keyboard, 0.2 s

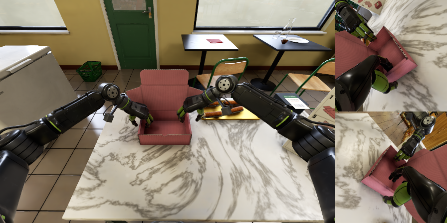R 102 450 420, -1 99 14, -100 -1 1, 53, tips 15 13 124, 24 82 125, 6 81 125, -10 40 62, -21 39 56. L -127 492 423, -7 99 14, -100 -7 0, 35, tips 15 -23 125, 24 -72 125, 6 -73 125, -10 -40 62, -22 -40 56. Base. Camera 548, 0 69 72, 100 0 0

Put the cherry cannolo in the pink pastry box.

R> d24 r21 s5 i1 e2 j8 z2 middle 0 -1 -1 ring 0 0 1 little 0 0 2 L> d1 r14 l1 x1 index 0 -1 1 ring 0 0 1 little 0 1 2
